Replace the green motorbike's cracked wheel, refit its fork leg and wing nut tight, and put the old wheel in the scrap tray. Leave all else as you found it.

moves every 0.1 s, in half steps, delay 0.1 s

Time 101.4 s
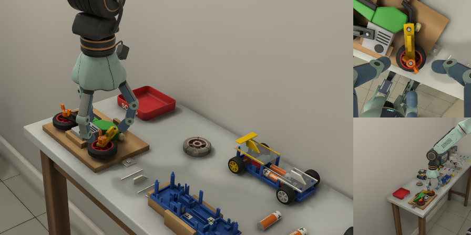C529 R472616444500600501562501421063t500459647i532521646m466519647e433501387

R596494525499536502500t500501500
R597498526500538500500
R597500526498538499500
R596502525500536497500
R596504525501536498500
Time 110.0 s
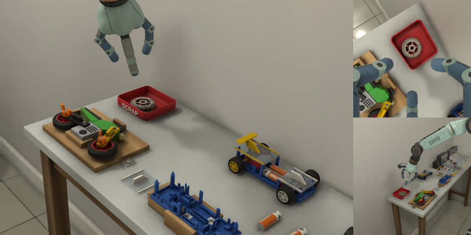C529 R482600487520592533594491466061t500461646i533520646m467519646e435507399

R475466460529500484500
R483476473520500490500
R492488487510500493500
hold
hold
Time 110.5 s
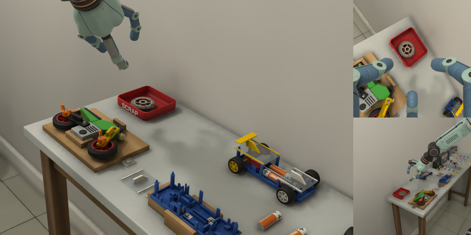C529 R477592480531581551593487464061t500461646i533520646m467519646e426497381

R500502500499500502500
hold
hold
hold
hold
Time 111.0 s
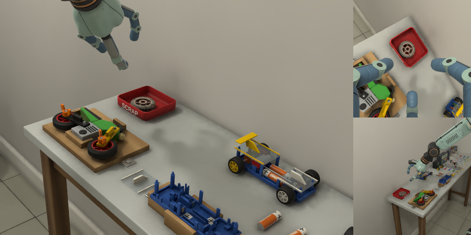C529 R477593480530581550593488464061t500461646i533520646m467519646e426497381

hold
hold
hold
hold
hold
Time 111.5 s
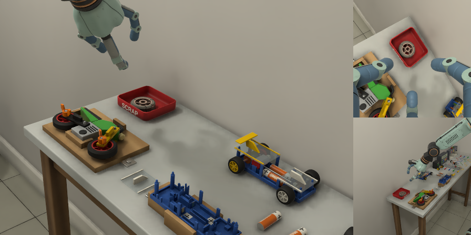C529 R477593480530581550593488464061t500461646i533520646m467519646e426497381

done
